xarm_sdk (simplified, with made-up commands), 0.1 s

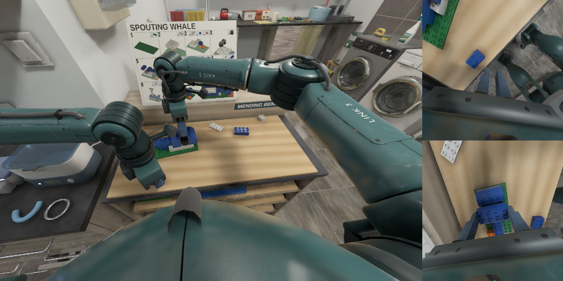R 502 45 110, 0 0 -100, -99 -15 0, 62. L 305 116 94, 1 0 -100, -88 -48 0, 14. Base. Head -7 48. Camera 107 -10 461, 66 -9 -74, -13 -99 0
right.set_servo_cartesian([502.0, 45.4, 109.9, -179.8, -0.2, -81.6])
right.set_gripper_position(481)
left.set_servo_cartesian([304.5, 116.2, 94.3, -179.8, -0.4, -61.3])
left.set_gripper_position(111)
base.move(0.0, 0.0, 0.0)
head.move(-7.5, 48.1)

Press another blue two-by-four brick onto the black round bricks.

right.set_servo_cartesian([502.0, 45.4, 105.9, -179.8, -0.2, -81.5])
right.set_gripper_position(408)
left.set_servo_cartesian([304.7, 116.0, 94.3, -179.9, -0.4, -61.3])
base.move(0.0, -0.1, 0.0)
head.move(-7.4, 48.0)
